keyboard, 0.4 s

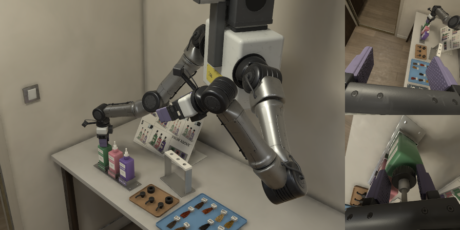R -344 1145 1876, 0 100 0, 3 0 100, 47. L 11 534 1059, -65 51 57, 64 -3 76, 94. Base. Camera 1313, 0 46 89, 100 -1 0

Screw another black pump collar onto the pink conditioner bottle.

R> d1 r15 w1 x1
